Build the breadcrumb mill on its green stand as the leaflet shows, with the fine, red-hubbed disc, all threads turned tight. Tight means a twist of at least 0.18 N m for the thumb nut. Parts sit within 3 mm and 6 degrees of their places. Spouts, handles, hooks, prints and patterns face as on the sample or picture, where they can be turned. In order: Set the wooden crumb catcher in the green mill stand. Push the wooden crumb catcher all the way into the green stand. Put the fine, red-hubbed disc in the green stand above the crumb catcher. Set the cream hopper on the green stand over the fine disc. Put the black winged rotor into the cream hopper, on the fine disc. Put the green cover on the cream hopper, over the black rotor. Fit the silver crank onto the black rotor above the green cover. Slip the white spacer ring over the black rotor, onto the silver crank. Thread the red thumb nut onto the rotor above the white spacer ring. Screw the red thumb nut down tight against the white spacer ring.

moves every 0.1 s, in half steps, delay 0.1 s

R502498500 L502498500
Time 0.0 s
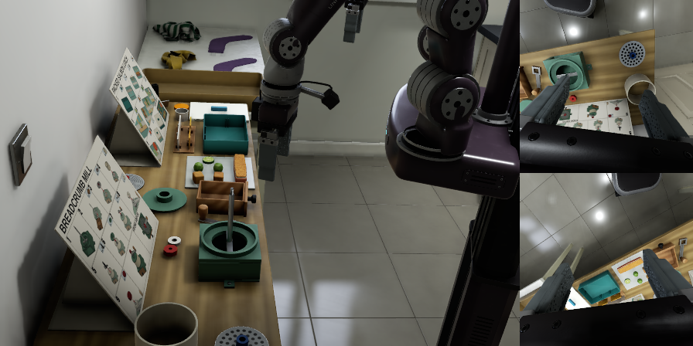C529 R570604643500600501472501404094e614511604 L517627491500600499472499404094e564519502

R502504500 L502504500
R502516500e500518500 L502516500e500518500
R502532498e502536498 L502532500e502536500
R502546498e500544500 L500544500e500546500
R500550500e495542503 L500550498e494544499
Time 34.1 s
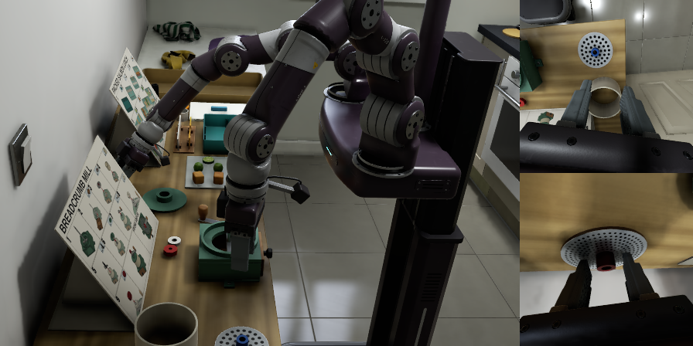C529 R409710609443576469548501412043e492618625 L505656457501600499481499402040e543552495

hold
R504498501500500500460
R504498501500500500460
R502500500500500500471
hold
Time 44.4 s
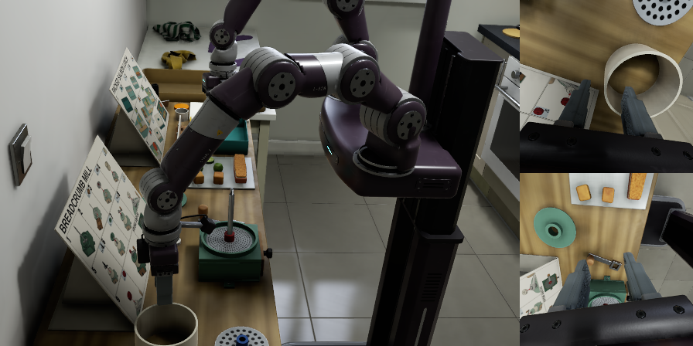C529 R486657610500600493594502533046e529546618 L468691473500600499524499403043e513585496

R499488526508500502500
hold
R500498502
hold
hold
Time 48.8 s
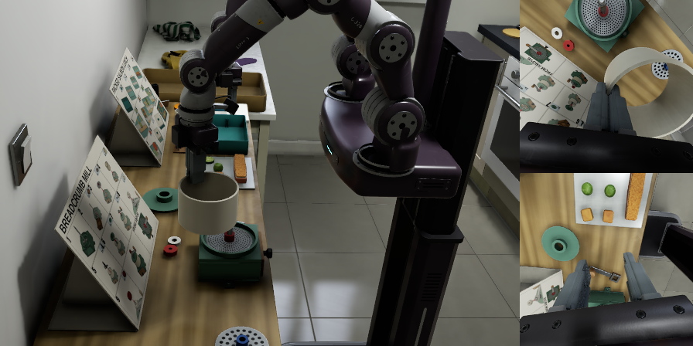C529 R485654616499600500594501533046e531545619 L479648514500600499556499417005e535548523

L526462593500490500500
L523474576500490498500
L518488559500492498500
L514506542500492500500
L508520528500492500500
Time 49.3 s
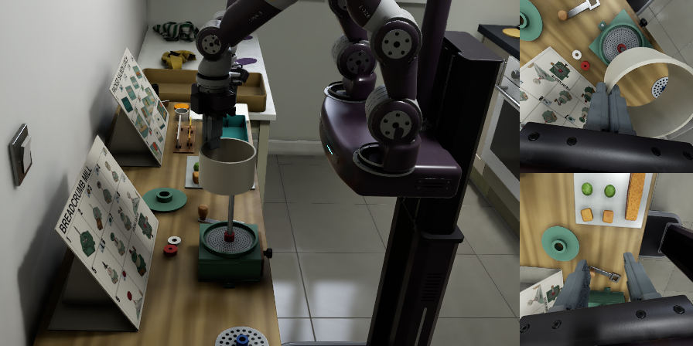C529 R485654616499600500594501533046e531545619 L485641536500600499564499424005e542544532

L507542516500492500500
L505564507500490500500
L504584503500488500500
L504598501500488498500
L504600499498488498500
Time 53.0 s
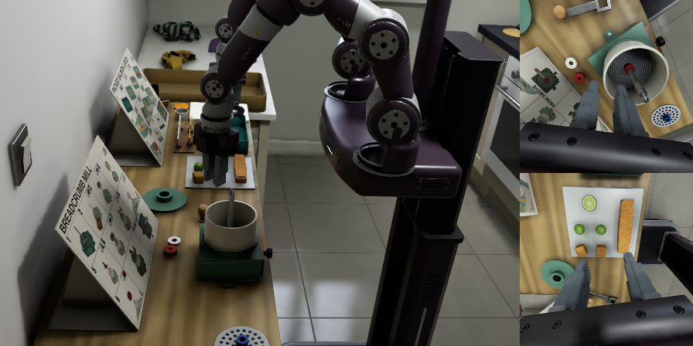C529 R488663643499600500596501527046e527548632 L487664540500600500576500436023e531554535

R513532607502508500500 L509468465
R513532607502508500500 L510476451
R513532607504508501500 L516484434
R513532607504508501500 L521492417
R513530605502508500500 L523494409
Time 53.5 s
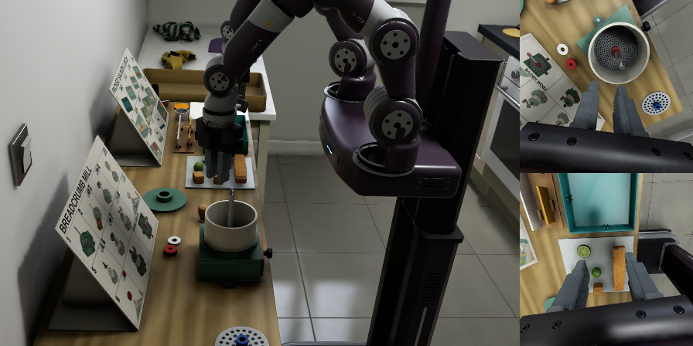C529 R491672672499600500598501521049e524556650 L489657527500600500577500436023e537548529

R513530605502506500500 L521494406
R511532604504506501500 L519496420
R511532602504508501500 L515496440
R510526590 L510498463
R509518565502504500500
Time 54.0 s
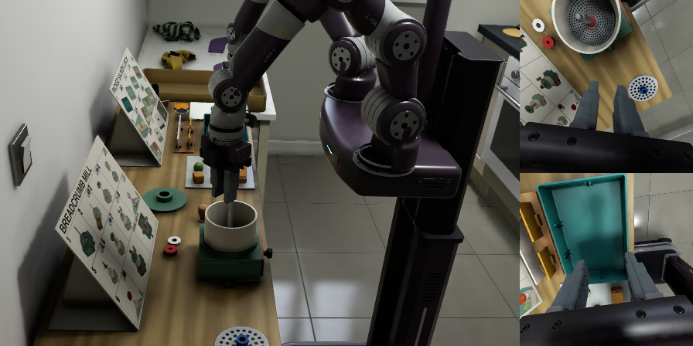C529 R494681700499600500599501514049e524568667 L494656507500600500577500436023e540547519

R506510540 L503500495
hold
hold
hold
hold
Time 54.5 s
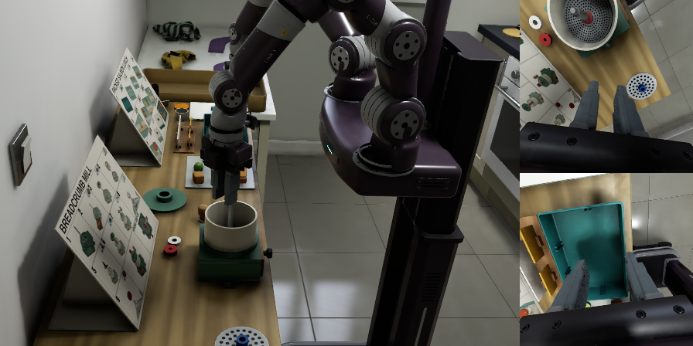C529 R494683707499600501599501513049e525573673 L494656506500600499577499436023e540547519

hold
R501498496
hold
hold
hold
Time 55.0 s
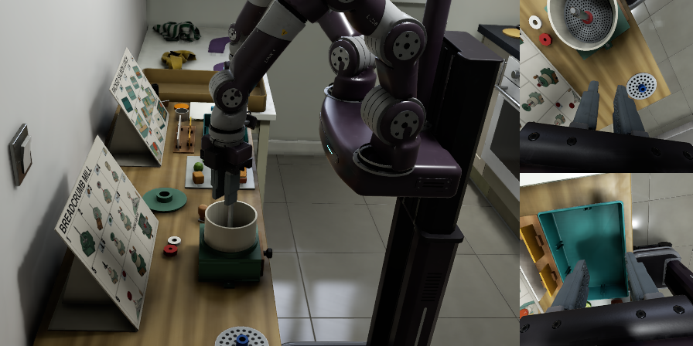C529 R494683707499600501599501513049e525573672 L494656506500600499577499436023e540547519

L502498498 B502498501
B505490504
B511479509
B517468514
B522459517
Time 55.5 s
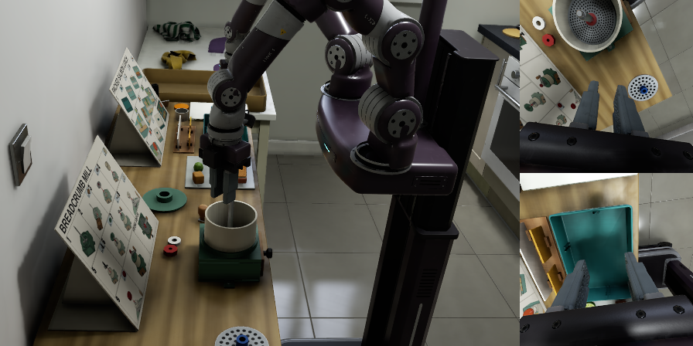C529 R489682710498600502599501515049e521573676 L493656509500600500578500437023e538547522

B526451520
B529447522
B531444524
B531444524
B530446523
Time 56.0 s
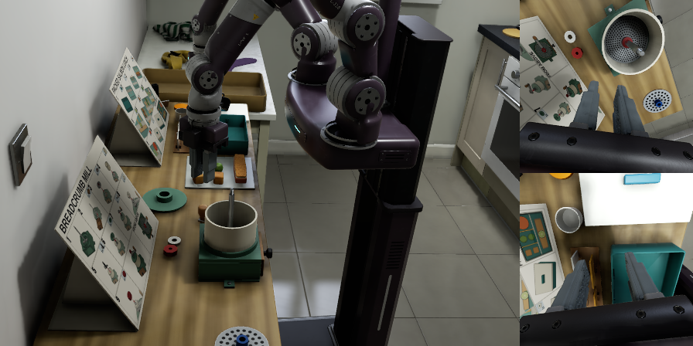C529 R460683729499600501597501523049e497573695 L480656529500600499583499444023e526547543

B527450521
B524456518
B519464515
B514474511
B508485507
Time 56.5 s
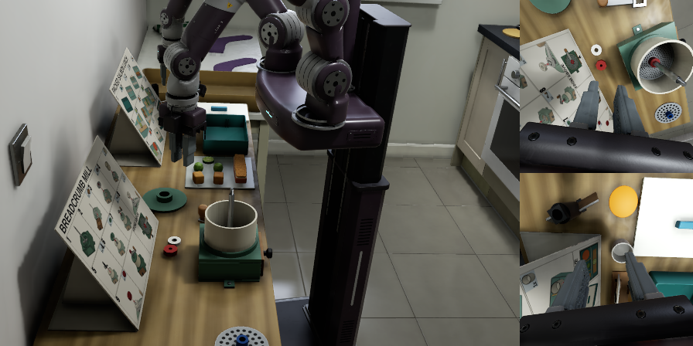C529 R435683742499600501596501530049e473573712 L468656544501600499586499449023e513547563

hold
hold
hold
hold
hold
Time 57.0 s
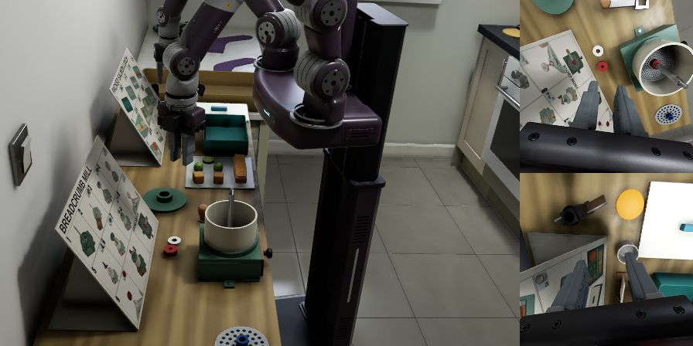C529 R433682742498600501595501530049e469573714 L468656544500600500587499450023e511547565

hold
hold
hold
hold
hold
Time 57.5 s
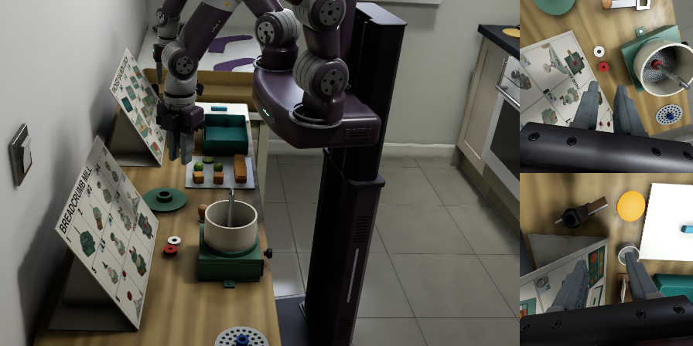C529 R432683743499600501595501530049e469573714 L467656545501600499587499450023e510547565

R498484502
R493468507
R487466514
R481474521
R470480528
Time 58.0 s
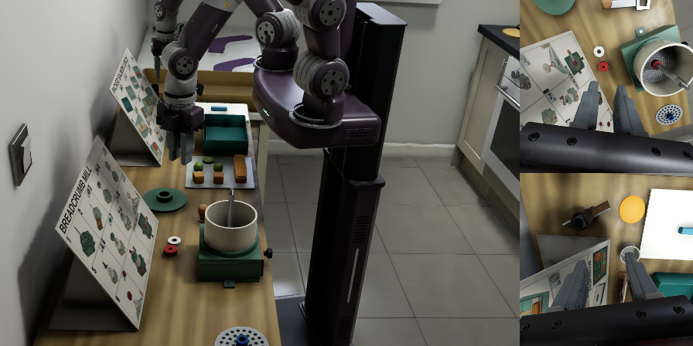C529 R430677745499600501595501530049e469571714 L467656545501600499587499450023e510547565

R462486535
R463496533
R472508525
R482520517
R489528512
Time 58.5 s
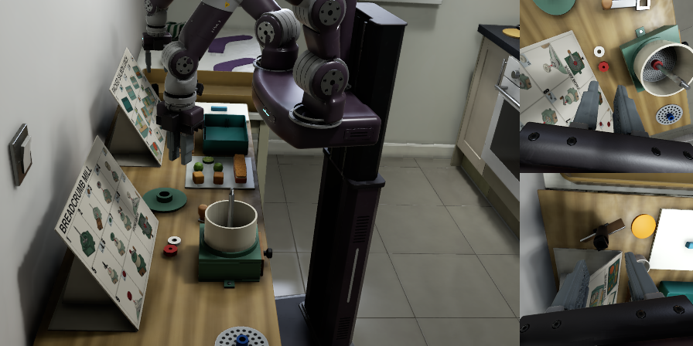C529 R421677753499600501595501530049e466578717 L467656545501600499587499450023e510547565

R495534505
R500534502
R502520498
hold
hold
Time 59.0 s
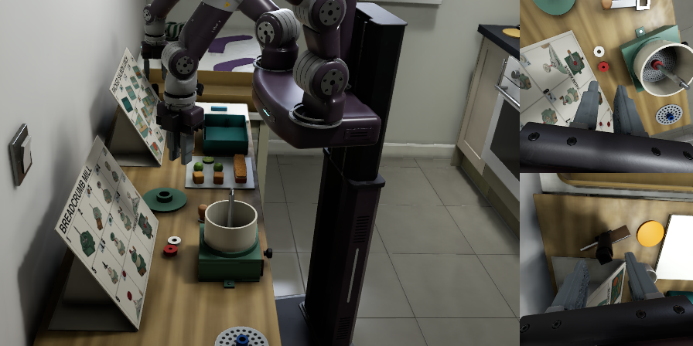C529 R420685755499600501595501530049e464586719 L467656545501600499587499450023e510547565

hold
R498516500500502498496
R496538501
R496548499
R500548500
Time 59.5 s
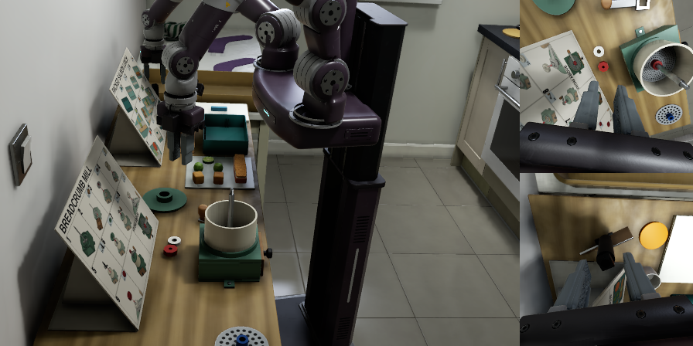C529 R419690755500600501596500529045e463590720 L467656545501600499587499450023e510547565

R502544498
R504534499
R502518498
hold
hold
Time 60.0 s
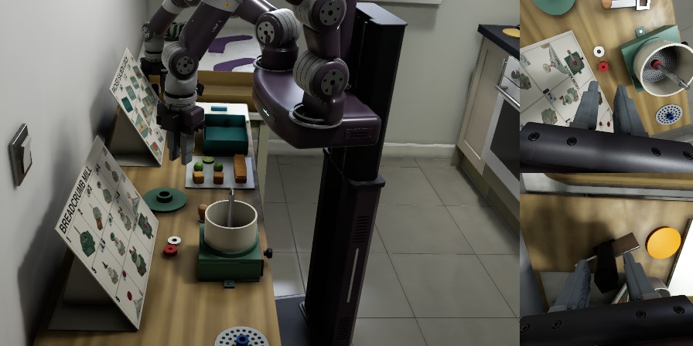C529 R419699755500600501596500529045e461598721 L467656545501600499587499450023e511547565

R502498498502498500460
R502498498500498500460
R502496498500500500460
R502496498500500500490
R502496498500500500490
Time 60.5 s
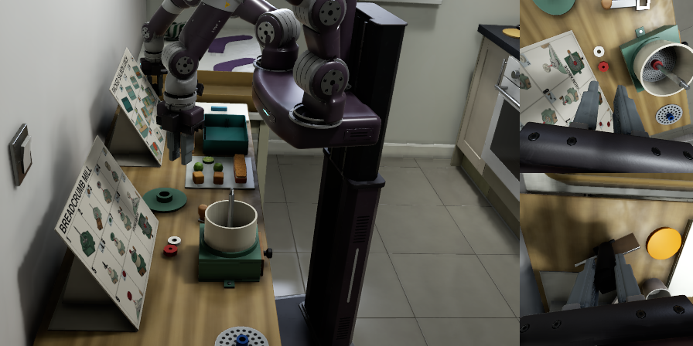C529 R419700755500600501595500530025e461598721 L467656545501600499587499450023e510547565

R502496498500500500490
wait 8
R504480499500508502500
R504460499500518502500
R504440499500526500500
R504430499500532498500
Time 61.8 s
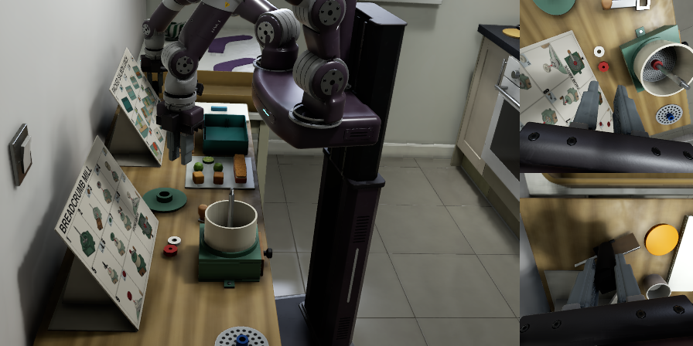C529 R419696755499600501597501524025e462595720 L467656545501600499587499450023e510547565

R511430498500532498500
R519436498500532500500
R533446499500532500500
R545452499500532500500
R558456498498534500500
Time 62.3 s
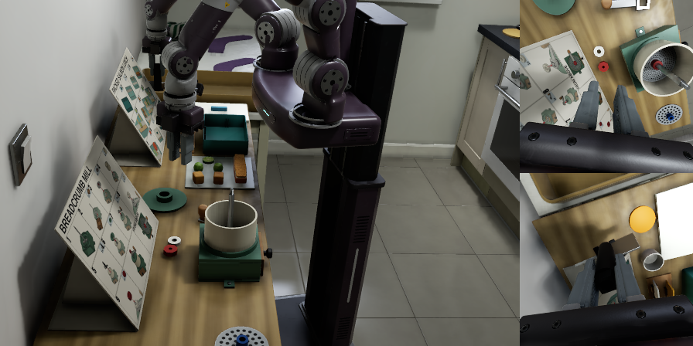C529 R423679755500600502600501494025e466580718 L467656545501600499587499450023e510547565

R566456497498534500500
R568458498500534498500
R564460499500532498500
R549468500498526500500
R535478497498518500500
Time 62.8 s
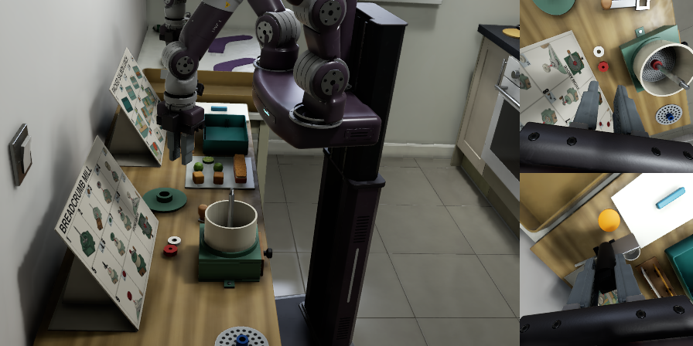C529 R439668755499600502593501464025e477566717 L468656545501600499587499450023e510547565

R521488498
R508494500500502498500
R502498498
hold
hold
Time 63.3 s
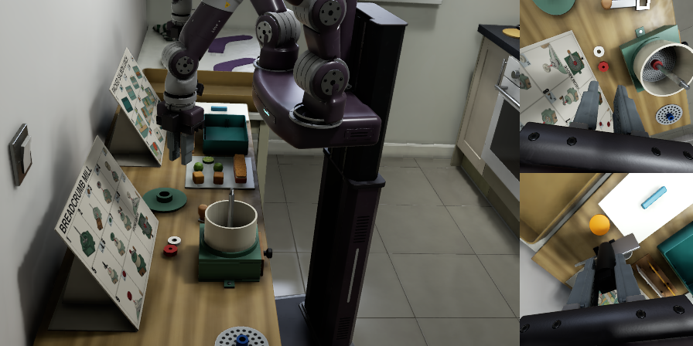C529 R443666754500600501590500456025e479563716 L467656545501600499587499450023e510547565

hold
B499502500
B497508501
B494517502
B490527504
B487536505
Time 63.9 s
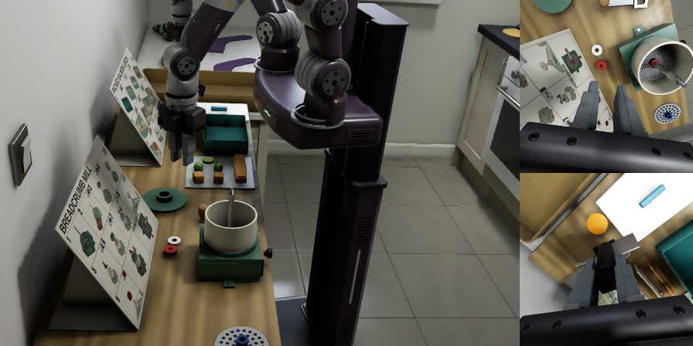C529 R445666752501600501590500457025e481563713 L469656543501600499587499450023e513547562

B485543505
B482549506
B480555507
B478560508
B477563508
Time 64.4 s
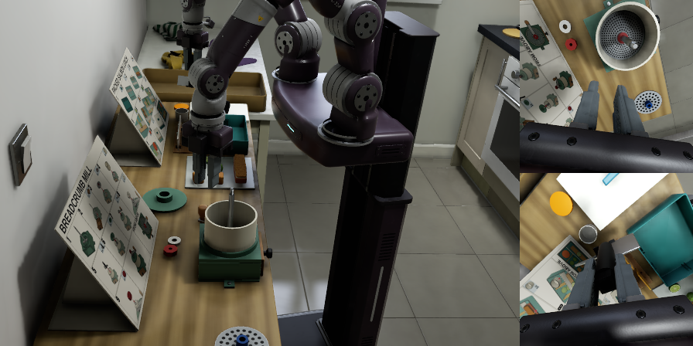C529 R457666728500600501591500459025e494563690 L486656519501600499588499452023e529547540

B476564508
B476565508
B476564508
B477562508
B479558508
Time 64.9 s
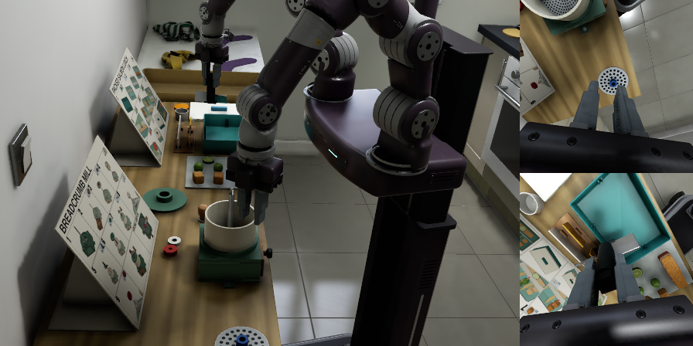C529 R475666694500600501592500461025e513563659 L511656487501600499589499455023e552547510

B481553507
B483547506
B485541505
B488533504
B491524503
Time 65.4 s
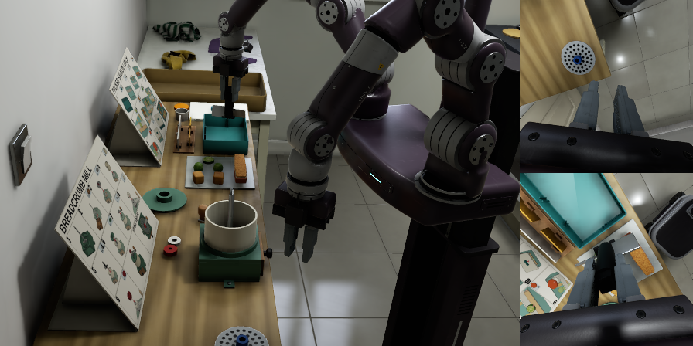C529 R490665668500600501593500464025e529563633 L531656461500600500590499457023e572547485

B494515502
hold
hold
hold
R500474502500492500500 B500501500
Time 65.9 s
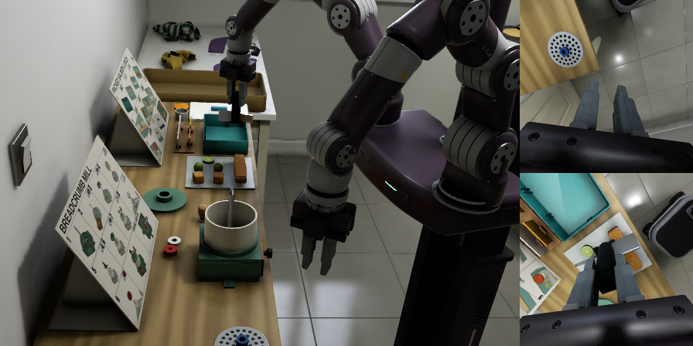C529 R495665661500600501593500464025e533563627 L537656455500600500591499458023e577547479

R505446497500482500500
R508430491500476500500
R504432489500474500500
R501444484500476500500
R501458474500476500500
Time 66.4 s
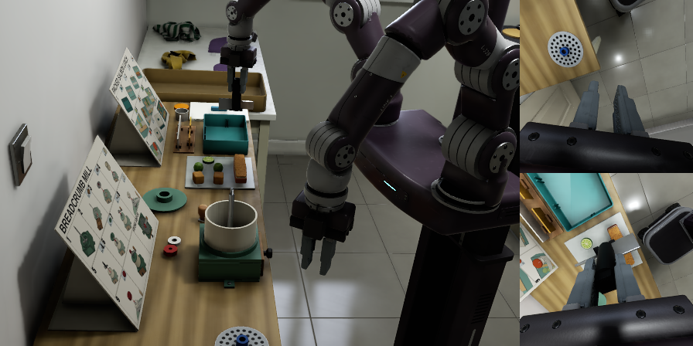C529 R495653660500600502598500480025e537556623 L537656455501600500591499458023e577547479

R503472458500476500500
R504480442500474500500
R506486422498472500500
R507490406498468500500
R505494397500464500500
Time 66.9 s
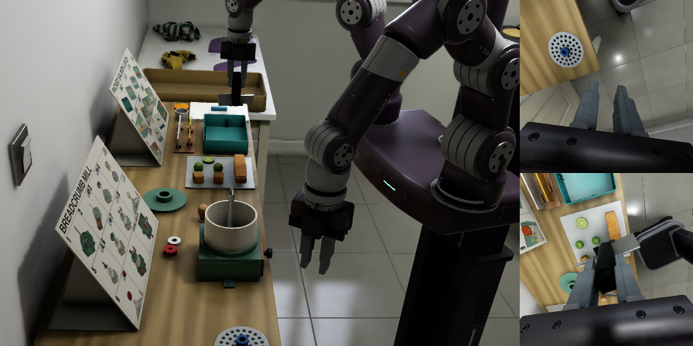C529 R495646647500600502600500504025e541549614 L536656455501600499591499458023e577547479

R506494393498462500500
R506494391498462500500
R506494391498462500500
R506494391498462500500
R504494391498462500500
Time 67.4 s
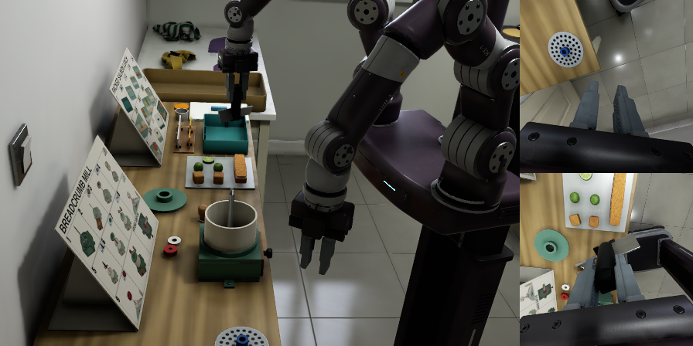C529 R495645619500600503593499538025e545543600 L536656455501600499591499458023e577547479

R504494391498462500500
R504494391496462499500
R506494393496462499500
R506494393498462502500
R504494391498462500500
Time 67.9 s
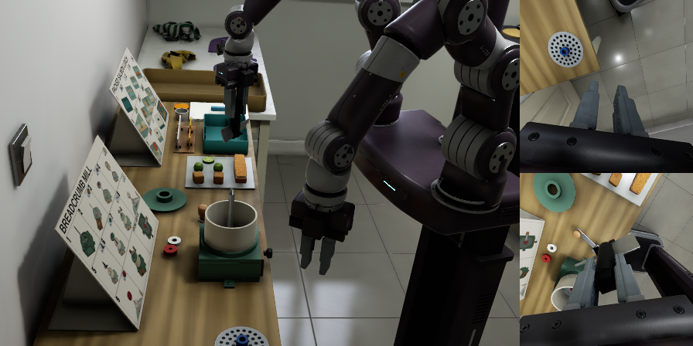C529 R495644590499600502573499568025e547541587 L536656455501600499591499458023e577547479

R504494391498462500500
R504494391496462499500
R504496393496462499500
R504496393498462500500
R502496392498462500500
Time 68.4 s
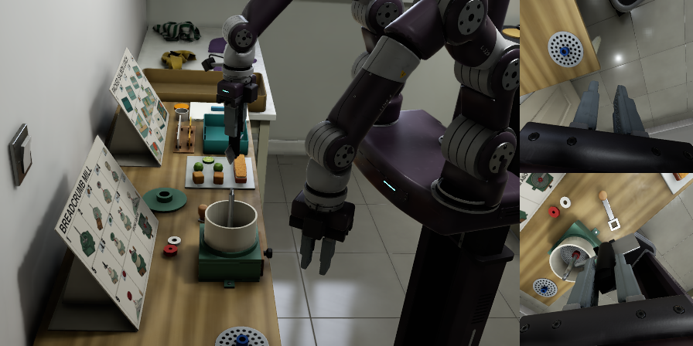C529 R496643561499600502545499589025e547542576 L536656455501600499591499458023e577547479

R503494398498464500500
R503496409498468500500
R504500433496478499500
R502504460496486501500
R500512482498492502500
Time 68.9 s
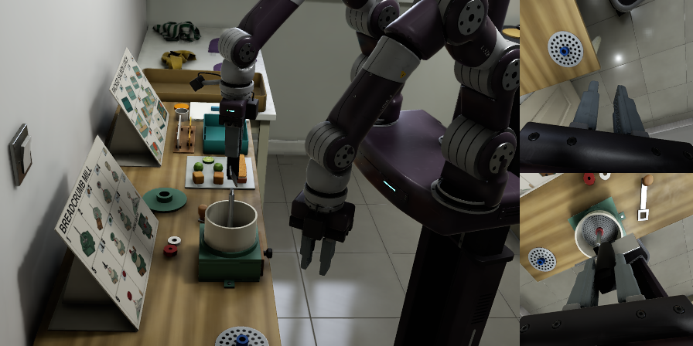C529 R496642536499600501516499599025e545545565 L536656455501600499591499458023e578547479

R501520494
R500514498
R502504500
hold
hold
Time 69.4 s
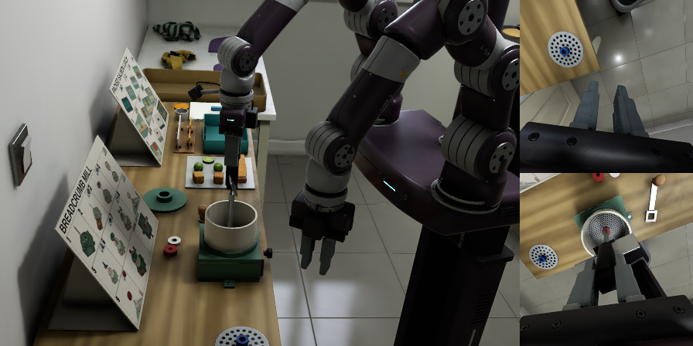C529 R496646533499600500513500599025e543547563 L536656455501600500591499458023e578547479

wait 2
R501500504
R499500504
hold
R502498502
hold
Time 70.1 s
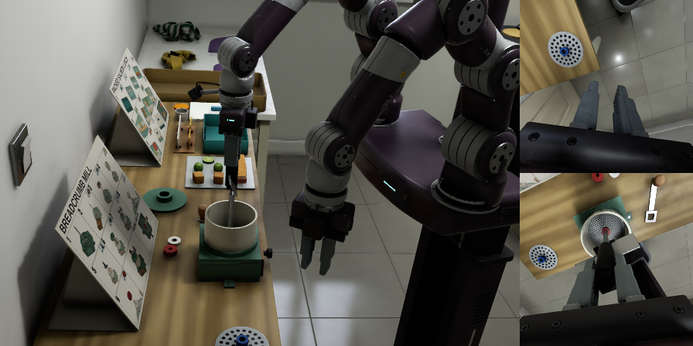C529 R496646533499600500513500599025e543547563 L536656455501600500591499458023e578547479

hold
R504502501
R506508499
R506518499
R504524501
R502526500
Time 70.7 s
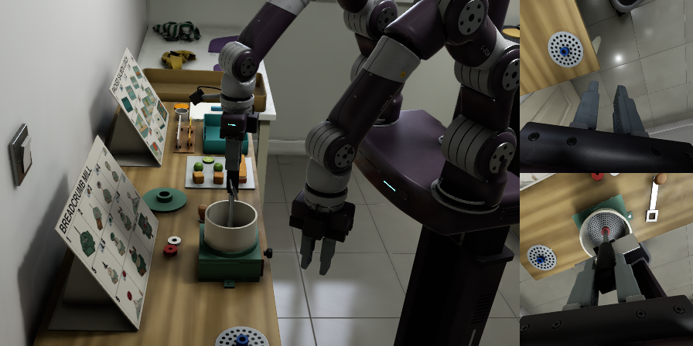C529 R497649533499600501513500599025e542548562 L537656455501600500591499458023e578547479

R502522500
R502512502
hold
R504498503
hold
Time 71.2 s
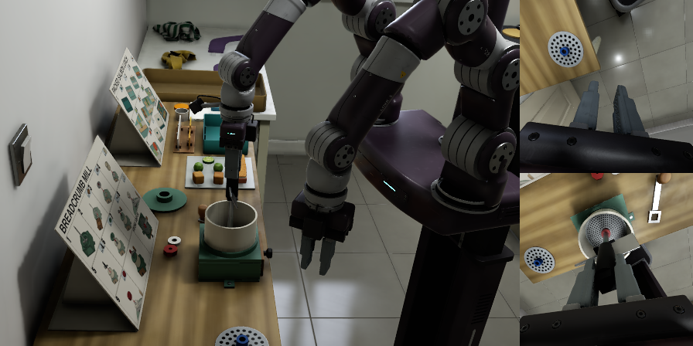C529 R496653533499600500513500599025e541550561 L536656455501600500591499458023e578547479

hold
hold
R502522502
R502546502
R502570502
R502582502
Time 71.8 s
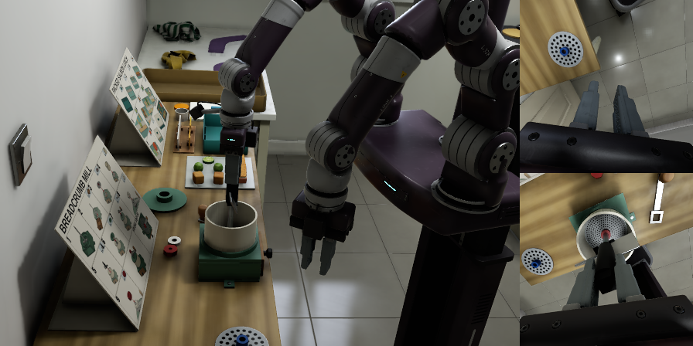C529 R497658533499600500512500599025e538552559 L537656455501600500591499458023e578547479

R502576500
R502560500
R502544502
R502528502
R502514502500500500500
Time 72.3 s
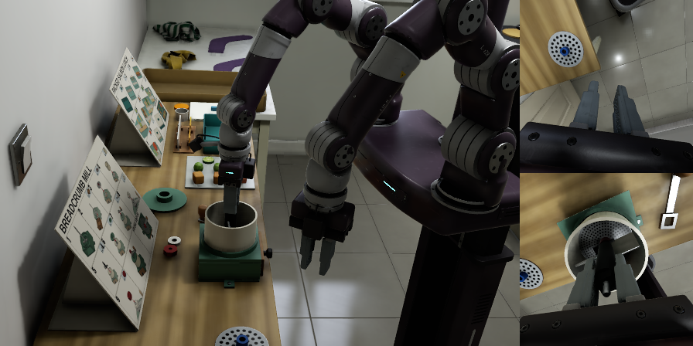C529 R496677533499600501513500599025e531563554 L536656455501600500591499458023e578547479

hold
hold
R502500502500500500521
hold
hold
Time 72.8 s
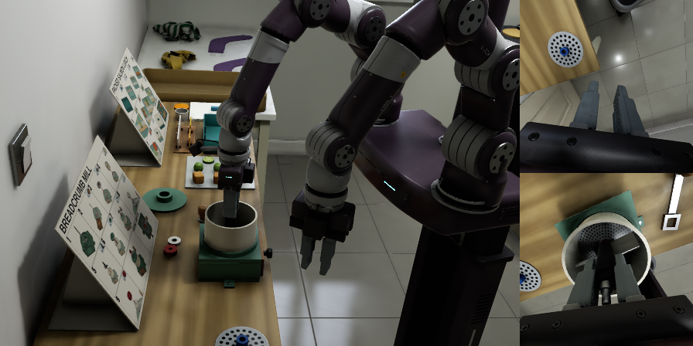C529 R496678533499600500513500599027e530564554 L537656455501600500591499458023e578547479

hold
R502494500
R502472500500506502500
R502448500500514502500
R502424502500522500500
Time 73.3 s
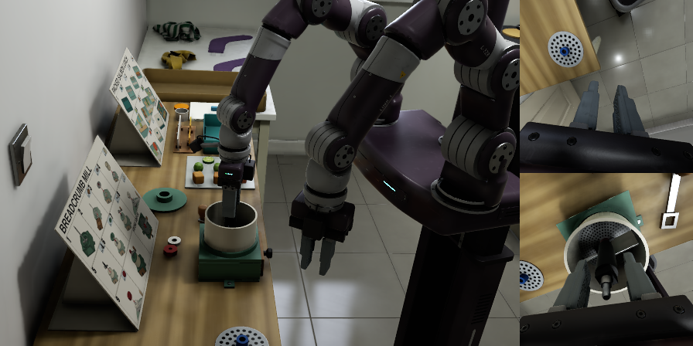C529 R496675532499600500516500599046e531563554 L536656455501600500591499458023e578547479

R502412502500526500500
R501424504500524500500
R496442507500520500500
R491462512500518498500
R488478518500518498503
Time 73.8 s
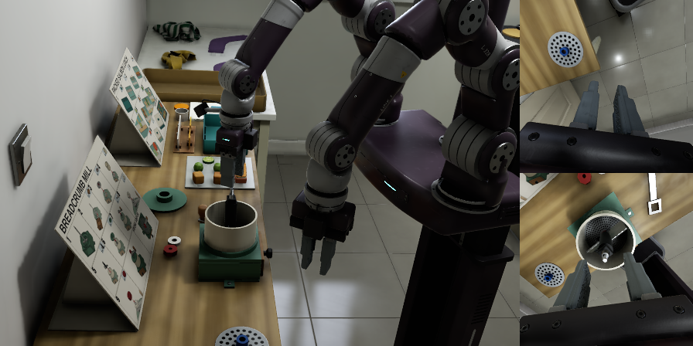C529 R496656534498600500536500593046e539552560 L537656455501600500591499458023e578547479

R482494527500518500500
R477508534500518500500
R468528546500520500500
R459544559500524500503
R453552570500528500500
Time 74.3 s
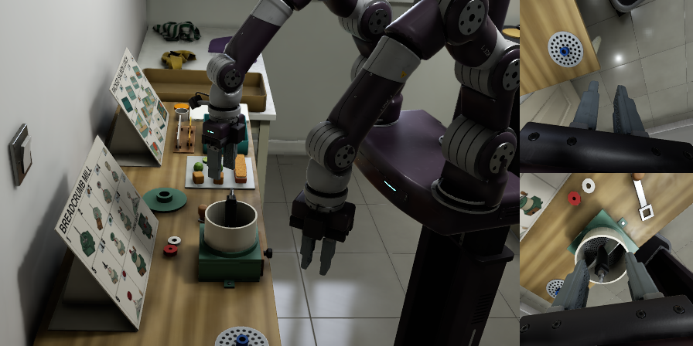C529 R489659543499600500552500585052e535553564 L537656455501600500591499458023e578547479

R448556573500530502503
R448558575500530502500
R448558575502532502500
R448556575502532502500
R448556575502530502505
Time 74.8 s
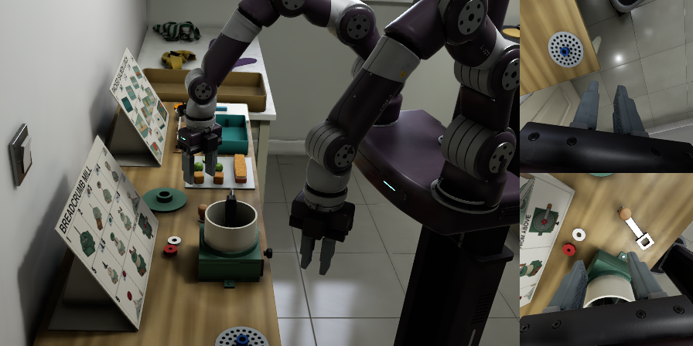C529 R475674562499600500574500567055e521564572 L536656455501600500591499458023e578547479

R448558575500530502500
R448558575500532502500
R446558575502532502500
R446558573502530502504
R449556571502530500500
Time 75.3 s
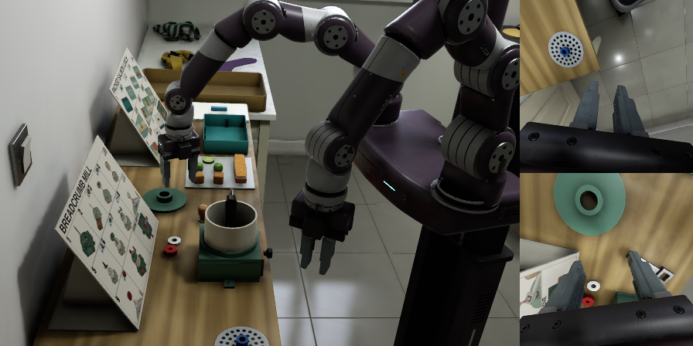C529 R460690583499600500590500543064e509581583 L536656455500600499591499458023e578547479

R452550566502528502500
R463540552502522502500
R476528536502516502500
R488512518
hold
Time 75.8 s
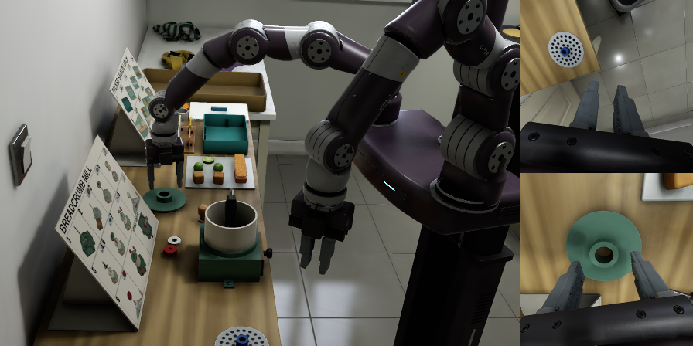C529 R450701597500600501597500524064e503598592 L536656455501600499591499458023e578547479

hold
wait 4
R502498498
hold
hold
hold
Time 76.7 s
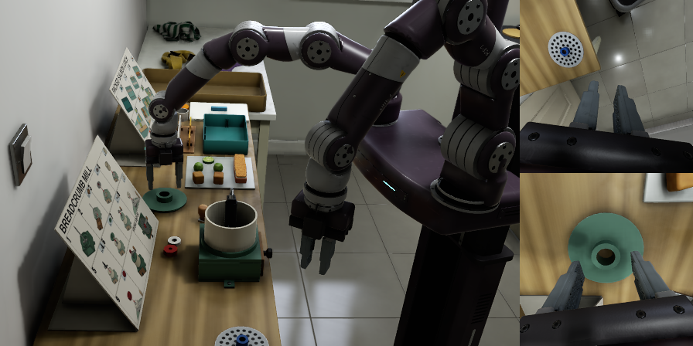C529 R450701597499600501597501524064e503599592 L536656455501600499591499458023e578547479

R502518500500500500495
R500538500
R500542500
R502536500
R504520501
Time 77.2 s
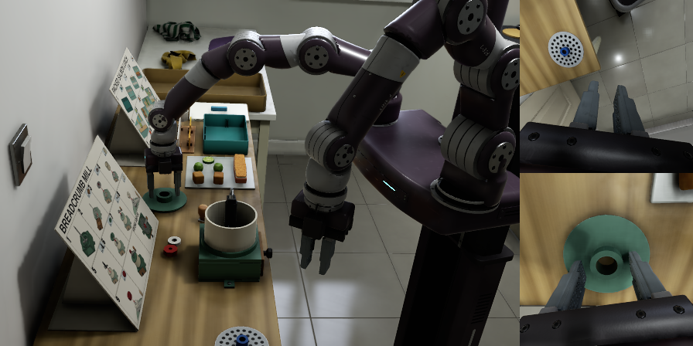C529 R449709597499600501597500524059e502605592 L536656455501600499591499458023e578547479

R502504500
hold
hold
R502498498498500500460
R502498500498500500460
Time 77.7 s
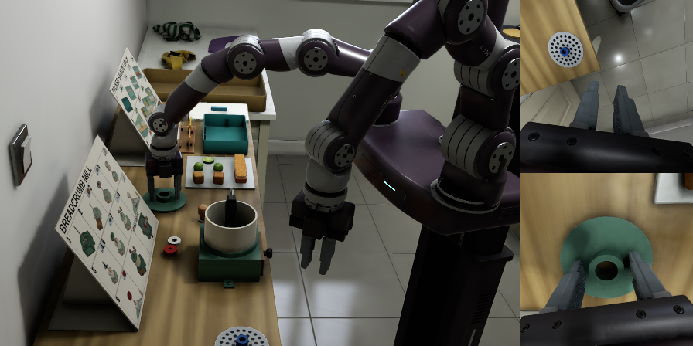C529 R449711597499600501597501524056e502608592 L536656455501600499591499458023e578547479

R502498500500502500460
R502498500500502500490
R502498498500500500490
R502498498500500500490
hold
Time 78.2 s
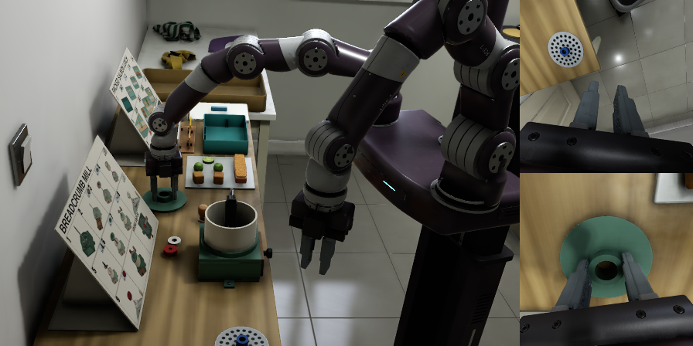C529 R449711597499600501597501524042e502608592 L536656455501600499591499458023e578547479

hold
R504498501
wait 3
R502474498
R505450495
R510432484500502502500
